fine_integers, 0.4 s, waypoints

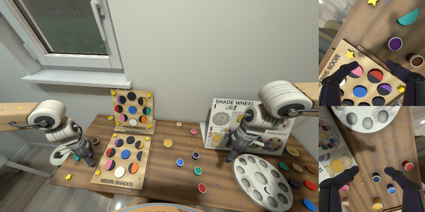R 307 -300 146, 0 0 -100, -87 49 0, 52, tips 0 -35 146, 0 34 147. L 305 333 73, 0 -1 -100, 82 57 -1, 56, tips 0 37 146, 0 -36 146. Base. Camera 100 1 622, 72 1 -69, 1 -100 0
30657,-30003,14616,15829,-27126,-38,5241,0,-3494,14609,0,3406,14667,30508,33282,7305,14578,27818,-132,5614,0,3650,14580,0,-3624,14626,0,0,0

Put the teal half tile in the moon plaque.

30647,-29889,14653,15828,-27122,-28,5272,0,-3510,14610,0,3428,14667,32467,46277,5313,8197,30358,-53,5661,0,3670,14581,0,-3660,14630,-1,-16,0
